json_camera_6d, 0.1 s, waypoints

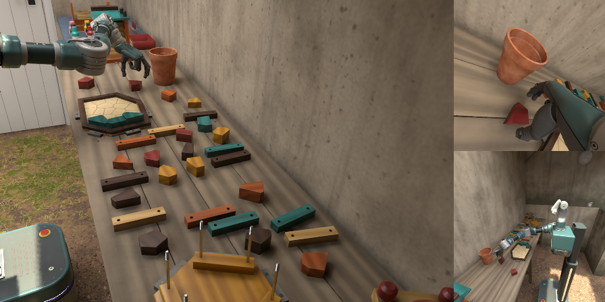R -382 -321 1545, -6 85 52, 100 3 5, 71, tips 15 3 125, 24 90 125, 6 90 126, -10 40 66, -21 39 59. Base. Camera 625, 5 -85 -52
{"arm": {"position": [-0.382, -0.321, 1.545], "rotation": [-0.027, -0.523, 0.852, 0.998, 0.035, 0.052], "gripper": 0.071, "thumb": [0.015, 0.003, 0.125], "index": [0.024, 0.090, 0.125], "middle": [0.006, 0.090, 0.126], "ring": [-0.010, 0.040, 0.066], "little": [-0.021, 0.039, 0.059]}, "base": [0.000, 0.000, 0.000]}

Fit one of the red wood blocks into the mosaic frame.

{"arm": {"position": [-0.382, -0.317, 1.547], "rotation": [-0.031, -0.523, 0.852, 0.998, 0.030, 0.054], "gripper": 0.071, "thumb": [0.015, 0.003, 0.125], "index": [0.024, 0.090, 0.125], "middle": [0.006, 0.090, 0.126], "ring": [-0.010, 0.040, 0.065], "little": [-0.021, 0.039, 0.059]}, "base": [0.000, 0.000, 0.000]}
